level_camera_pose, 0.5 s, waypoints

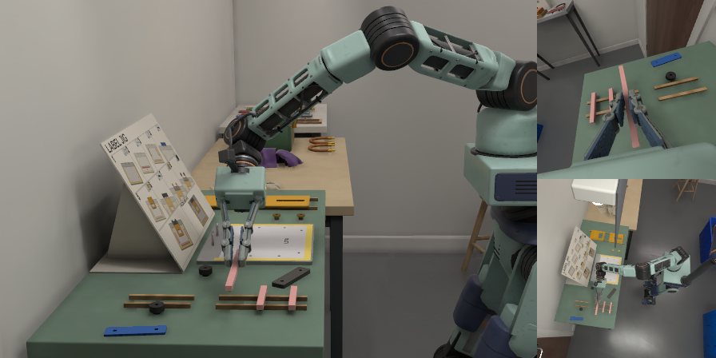R -69 434 1258, -5 63 -78, -100 -1 6, 11. Base. Camera 514, 0 23 97, 100 2 0
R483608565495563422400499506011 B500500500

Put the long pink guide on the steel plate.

R502608610494563423400499507000
